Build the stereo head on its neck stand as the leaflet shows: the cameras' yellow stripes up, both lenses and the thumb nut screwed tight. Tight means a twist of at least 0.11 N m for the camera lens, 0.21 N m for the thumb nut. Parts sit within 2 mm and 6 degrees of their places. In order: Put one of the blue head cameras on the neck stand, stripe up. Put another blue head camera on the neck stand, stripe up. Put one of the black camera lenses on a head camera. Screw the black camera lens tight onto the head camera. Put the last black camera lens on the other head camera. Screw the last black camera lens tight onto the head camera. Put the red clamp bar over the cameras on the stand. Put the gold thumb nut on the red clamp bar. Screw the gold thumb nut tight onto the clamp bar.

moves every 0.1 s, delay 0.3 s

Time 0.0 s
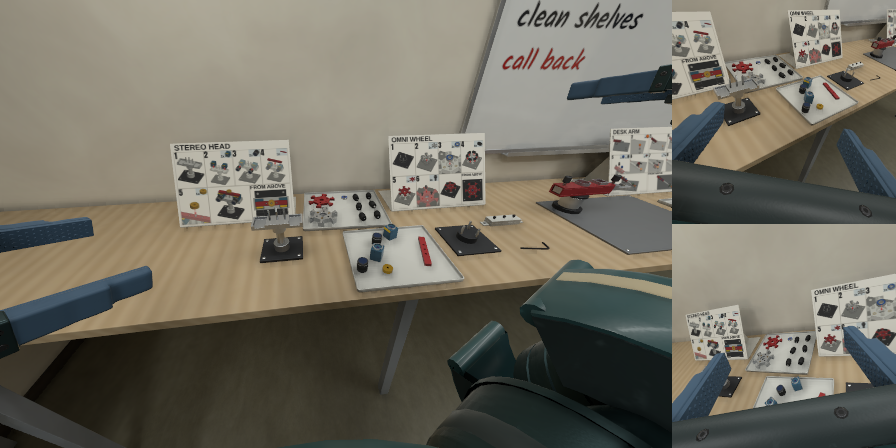C535 R594510348454520587589510544110e621551247 L445538293547531582585510448110e389587228

hold
R500498500 L500498500
R500492500e500492500 L500492500e500492500
R500485500e500484500 L500484500e500485499
R500478500e500478500 L500478500e500478500
R500474500e501475501 L500474500e499474503
R500474500e501476501 L500474500e499474503
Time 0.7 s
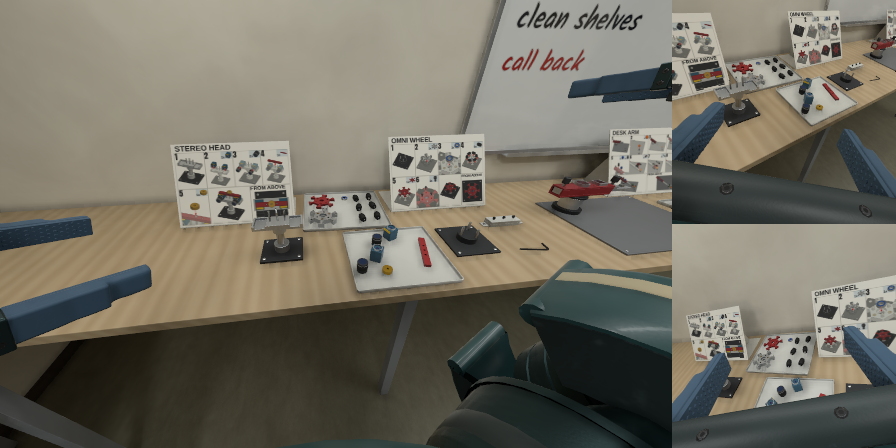C535 R594509348454520587589510544110e621552247 L445537293547531582585510448110e388587228

R500476500e500477501 L500476500e499477501
R500478500e500478500 L500478500e500478501
R500480500e500479500 L500480500e500480500
R500480500e500481500 L500481500e500481500
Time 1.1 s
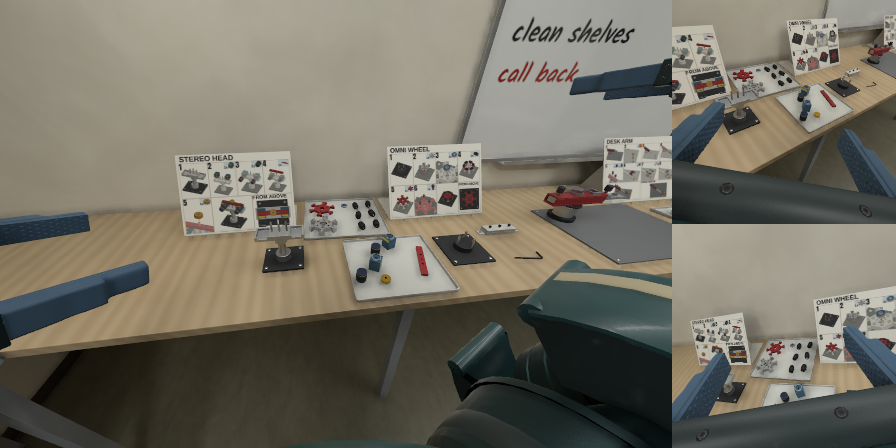C535 R594508348454520587589510544110e621551247 L445536293547531582585510448110e388586229

R500481500e500481500 L500481500e500481499
R500481500e500480500 L500480500e500480499
R500483500e499482498 L500483500e501483497
R500489500e499487497 L500489500e502489495
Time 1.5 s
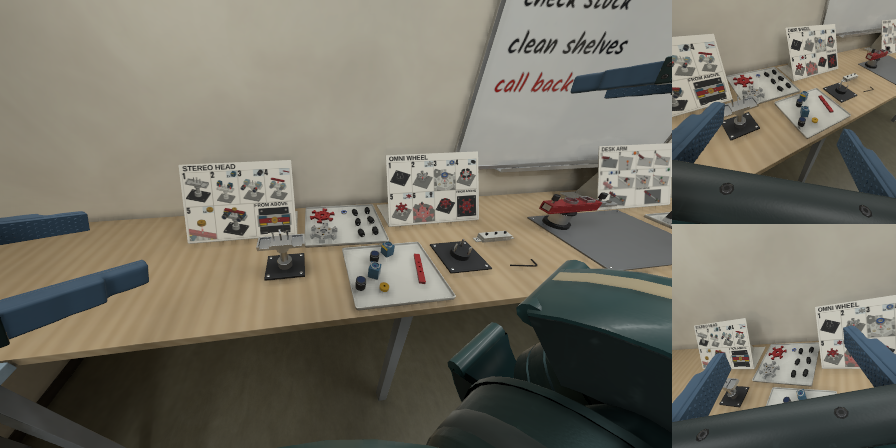C535 R594508348454520587589510544110e621549247 L445536293547531582585510448110e388585229

L500496500
hold
R500500500
hold
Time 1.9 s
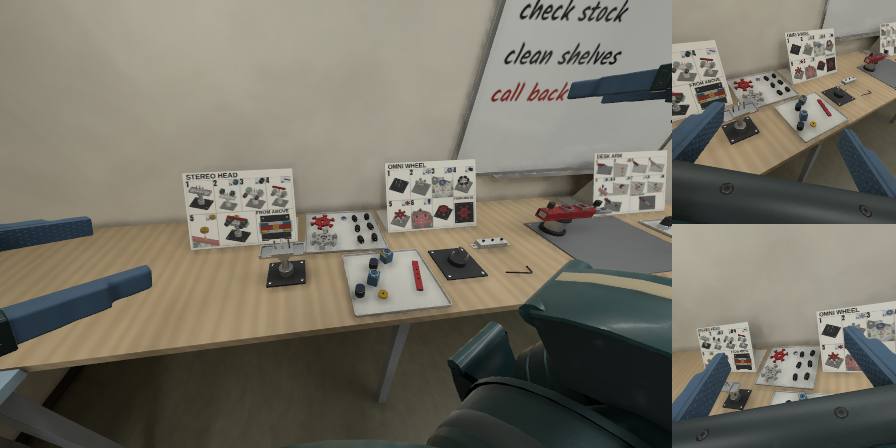C534 R594510348454520587589510545110e621551247 L445538293547531582585510448110e389587228

hold
B502501498
B512503492
B527505484
B541508475
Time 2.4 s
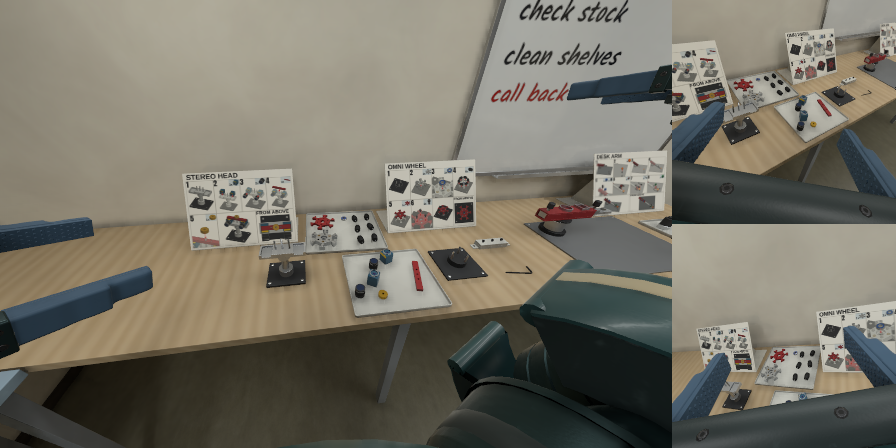C534 R594510348454520587589510544110e620551247 L445538293547531582585510448110e388587228

B551510468
B555511465
B554510466
B547509470
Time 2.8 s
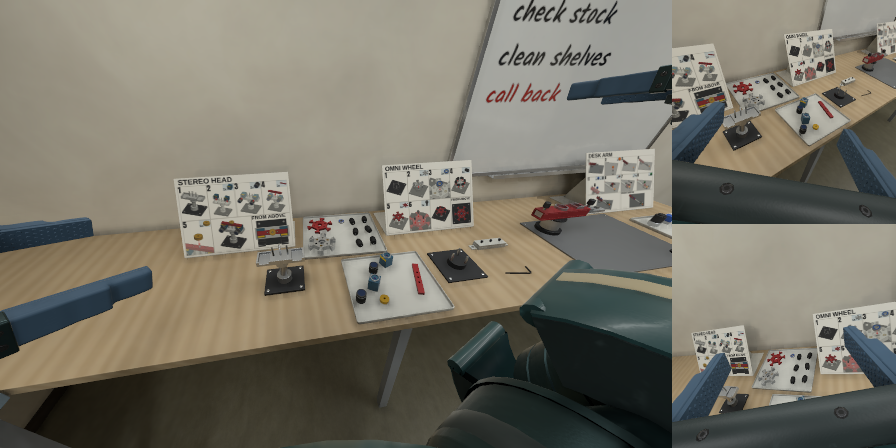C534 R594510348454520587589510545110e620551247 L445538293547531582585510448110e388587228

B536507477
B521505486
hold
hold
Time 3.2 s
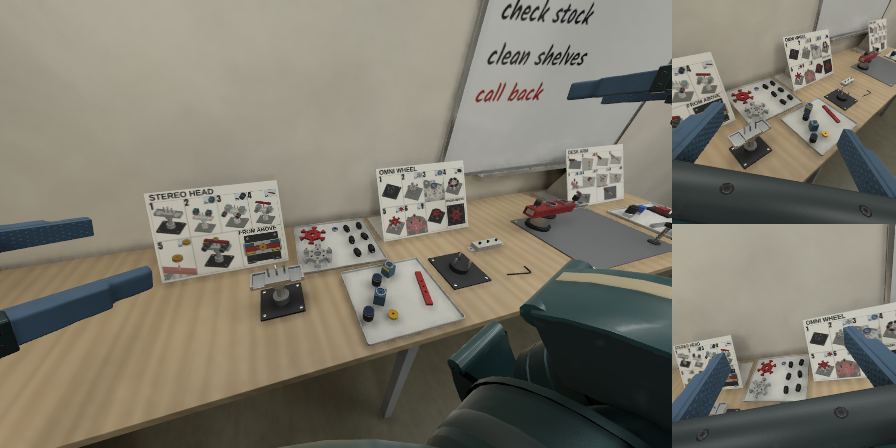C535 R594510348454520587589510544110e621551246 L445538293547531582585509448110e389586228

hold
hold
hold
hold
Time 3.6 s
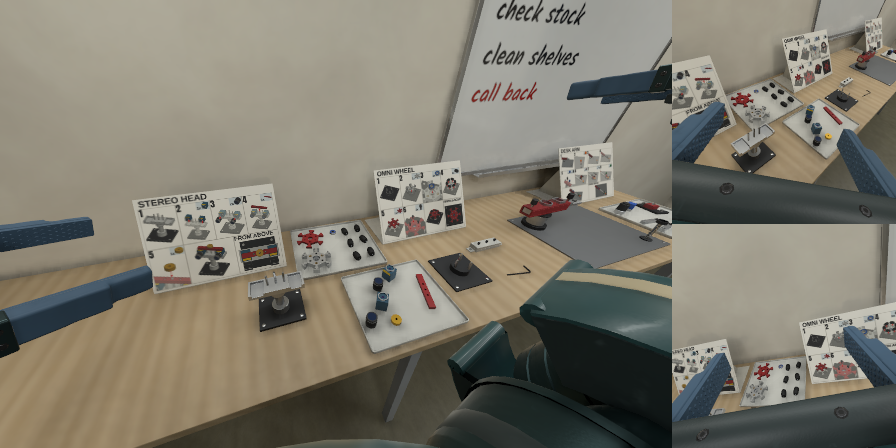C534 R594510348454520587589510544110e621551247 L445538293548531582585510448110e388587228

hold
hold
hold
R499500500
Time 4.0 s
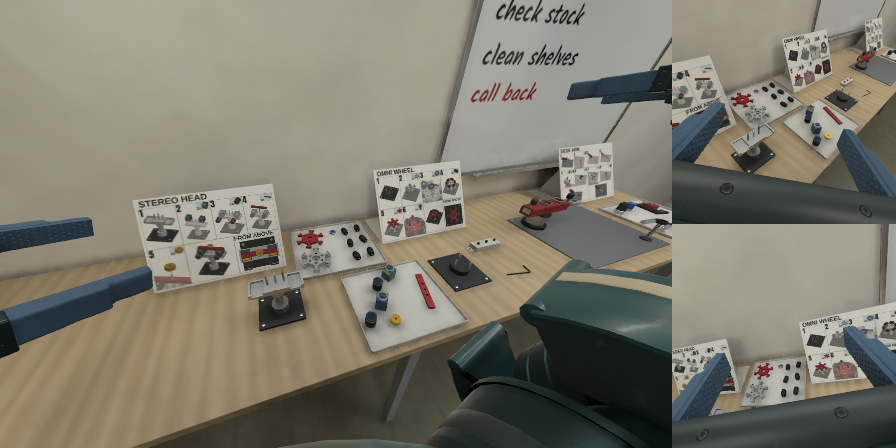C535 R594510348454520587589510544110e621551247 L445538293547531582585510448110e388587228

R497499501
R494498502500499500500
R490497503501498499500e500491498
R487496503501498499500e500487498
R483495504500498499500e501487500
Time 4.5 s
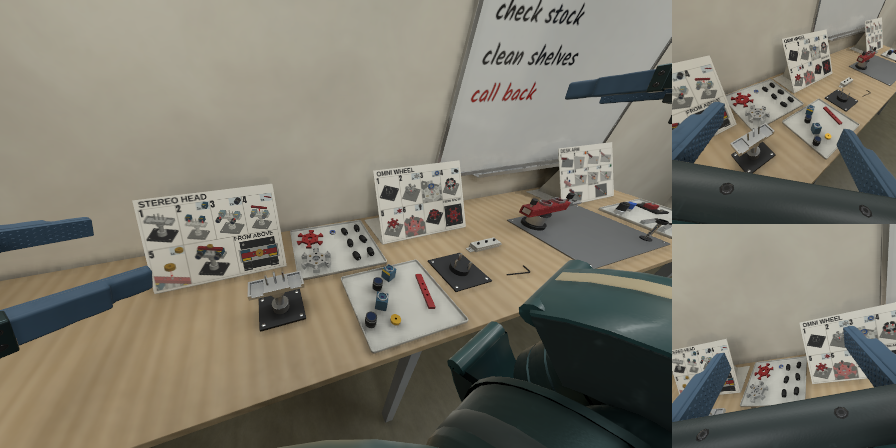C535 R593509349454520586589510545110e621550247 L445538293547531582585510448110e388587228

R478495505500497500500e501486503
R474495507501496500500e500482501
R472496507501495500500e499477502
R468497507500495500500e499477502
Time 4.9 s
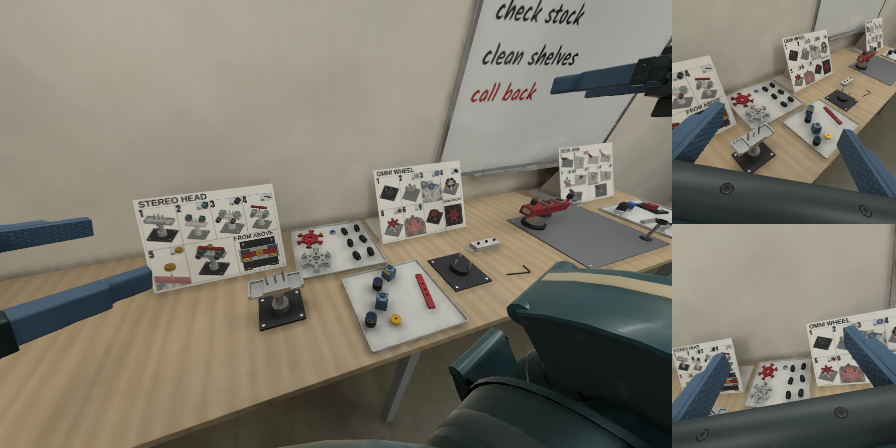C535 R586507351451520585587509548110e621544247 L445538293547531582585510448110e388586228

R464498508500495500500e498474504
R461501509499494501500e497472506
R460504509498494502500e496471508
R458507509497494502500e496473512
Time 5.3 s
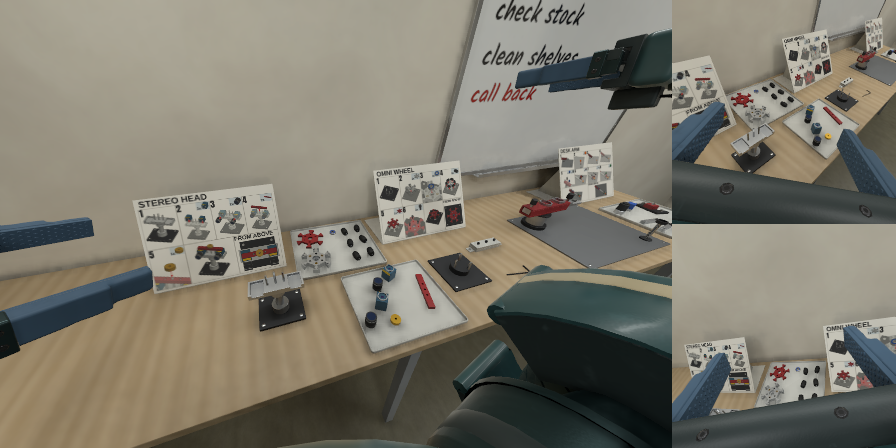C534 R574506353446520582584508553110e621537247 L445538293547531582585510448110e388587228

R456511509496494503500e495472513
R455515509496495504500e493471514
R455519508495495504500e491470516
R456523506493496505500e490471519
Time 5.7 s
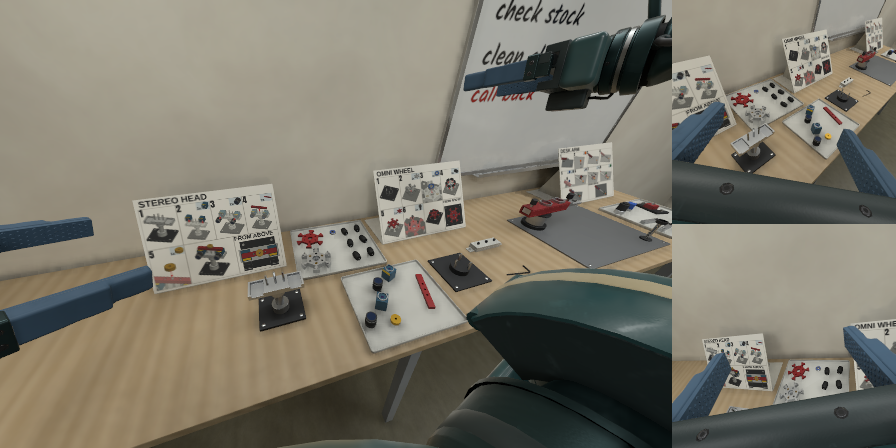C535 R554509358438522575578514561110e619521252 L445538293547531582585510448110e388587228

R458527506492497505500e488472521
R460532505491498505500e487473524
R463536503489500505500e486476526
R466539502488502506500e485478528
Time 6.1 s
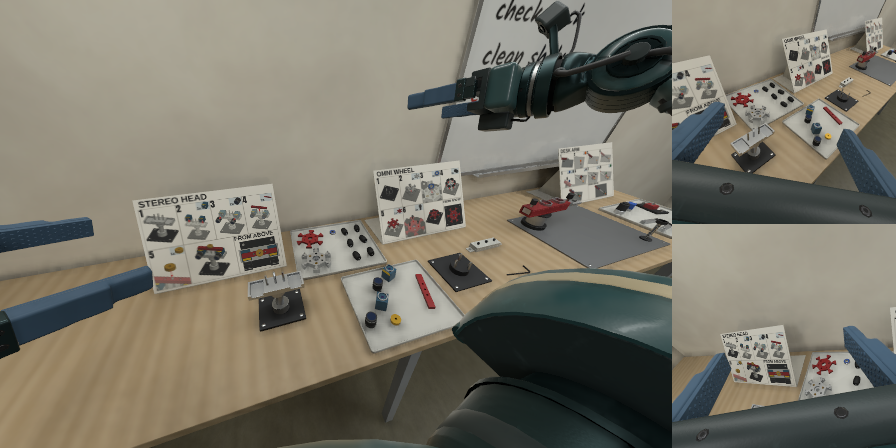C534 R535519361432525569574525563110e614508260 L445538293547531582585510448110e388587228

R473538507487506512500e486485532
R487529518486513520500e493498534
R505523529486521524500e501511533
R519527533485526522500e503517531
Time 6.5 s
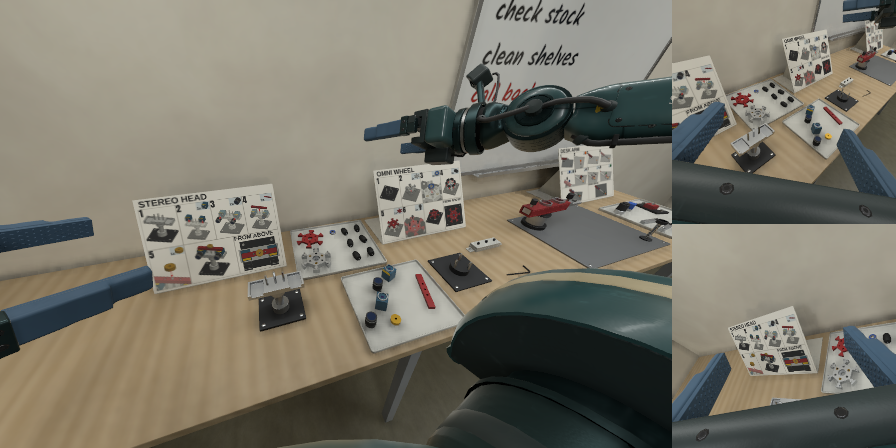C534 R521535363432529567572544554110e608499273 L445538293547531582585510448110e389586228

R527539530482529517500e503519529
R527554523481528509500e502523531
R517563513486519496500e501530536
R504560504492507484500e500536536
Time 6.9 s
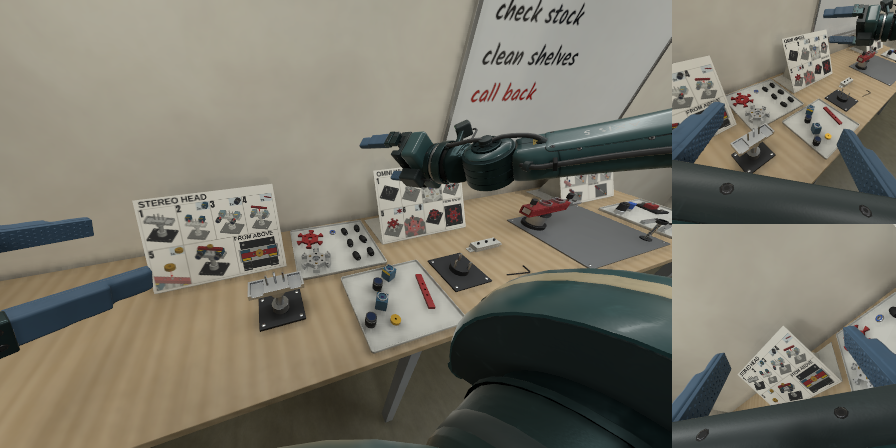C535 R527548376451528583566574514110e608505286 L445538293547531582585510448110e388587228

R496553499496499479500e500539532
R495549495497496479500e499540526
R498547492496496479500e500540520
R501545489495496480500e499539515
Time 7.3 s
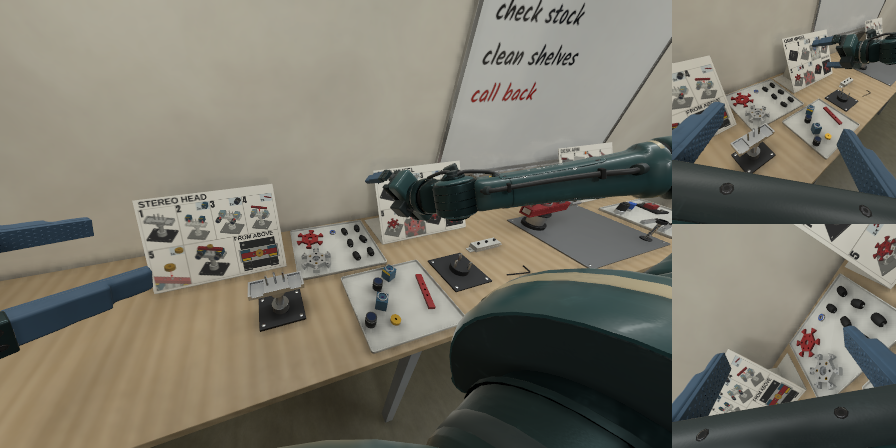C535 R530574378471546584578562493110e608520301 L445538293547531582585510448110e389587228

R503543487494495482500e500537509
R505540486493495483500e501534505
R506537485493495484500
R507534485493496485500
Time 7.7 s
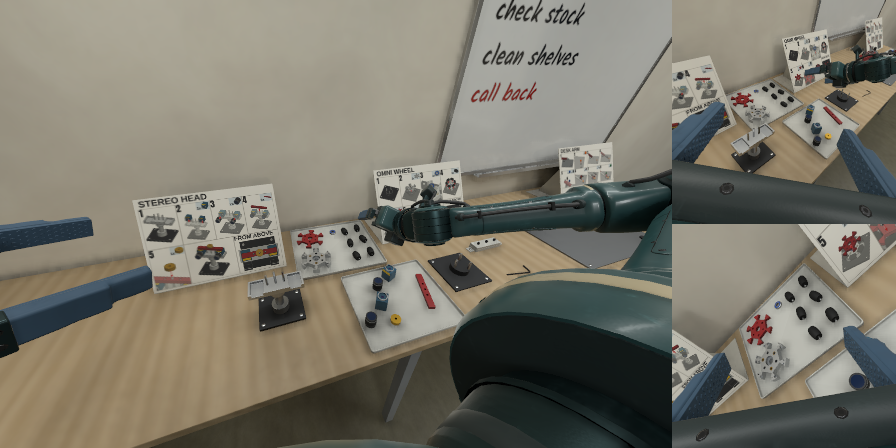C535 R530591374480558579592539495110e608533307 L445538293547531582585510448110e388586228

R507530485493496487500e500529498
R507527485493496489500e500523497
R507523486493497491500e500520496
R506518488494497492500e500517496
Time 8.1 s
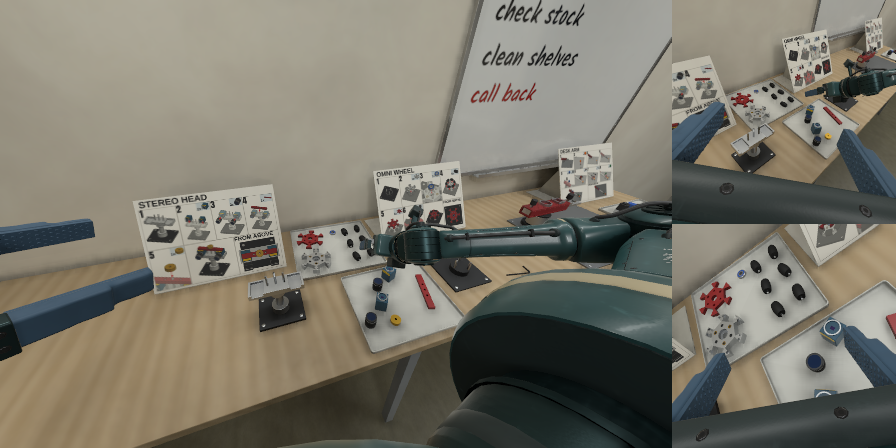C535 R533608367490571570599514500110e608550308 L445538293547531582585510448110e389587228

R505514490495498494500e500514496
R504510493497498496500e499510497
R502506496498499497500
R501503498
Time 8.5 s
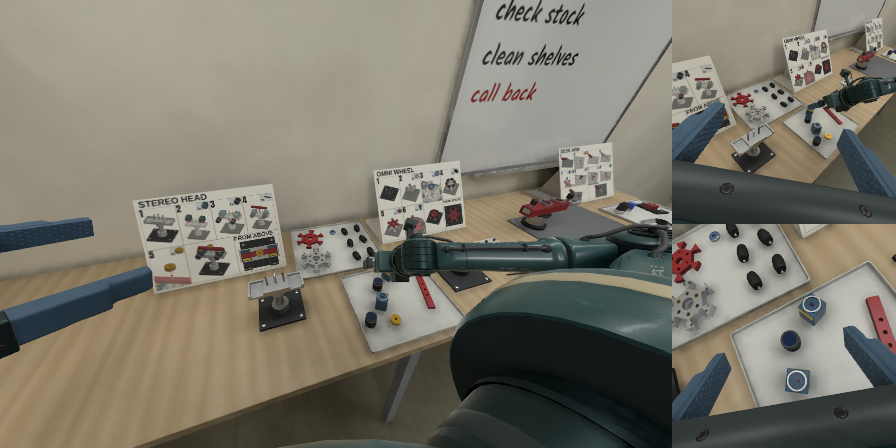C535 R535616362495577563600503504110e608556307 L445538293547531582585510448110e388587228

hold
hold
R500502500499500500460
R500513498491503502460
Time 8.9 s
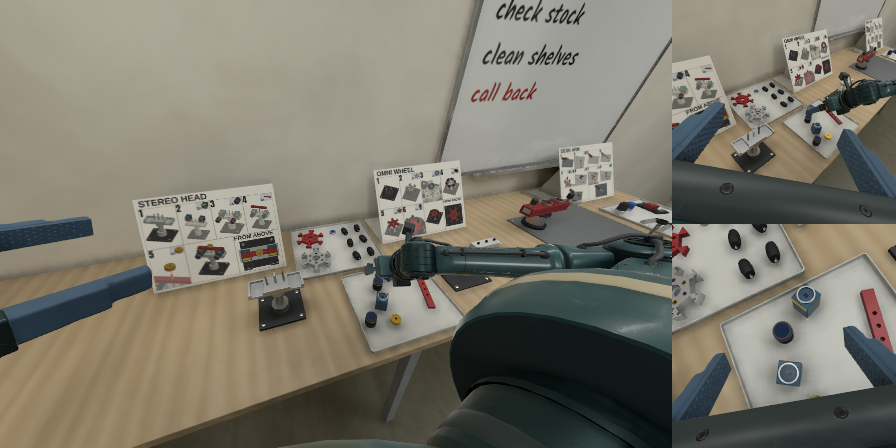C535 R536618360497579561600500505110e608559306 L445538293547531582585510448110e388586228

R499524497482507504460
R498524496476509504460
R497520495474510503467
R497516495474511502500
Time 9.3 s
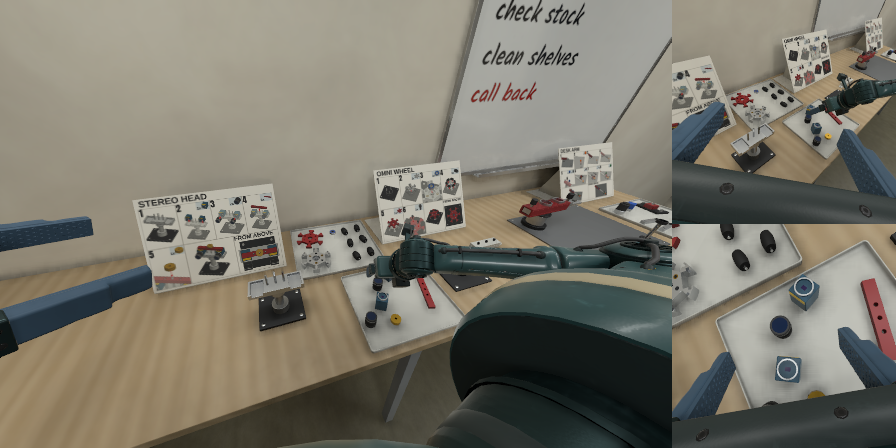C534 R536623360498586551600503500091e607565306 L445538293547531582585510448110e388586228

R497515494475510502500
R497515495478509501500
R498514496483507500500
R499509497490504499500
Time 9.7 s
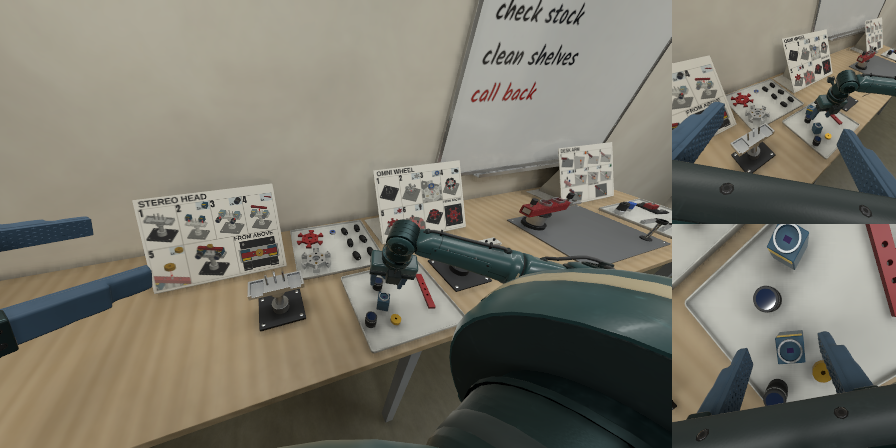C535 R535631357499599515599503483058e599576309 L445538293547531582585510448110e388586228

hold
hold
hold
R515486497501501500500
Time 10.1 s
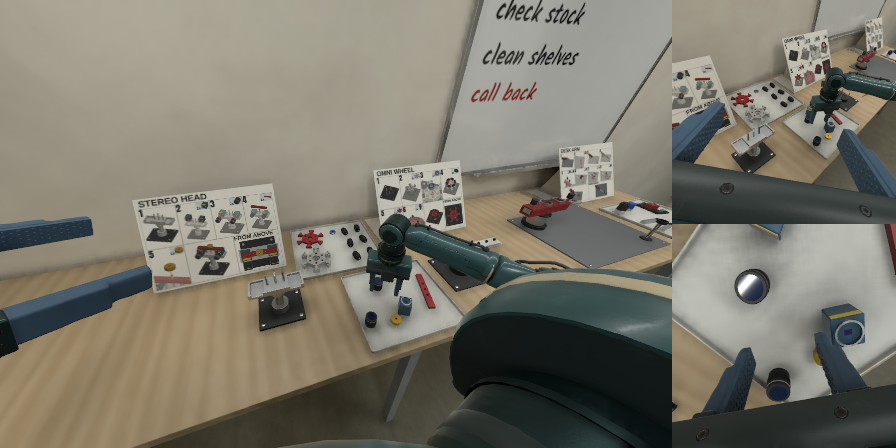C535 R534634356501600498597499476058e593581312 L445538293547531582585510448110e388586228

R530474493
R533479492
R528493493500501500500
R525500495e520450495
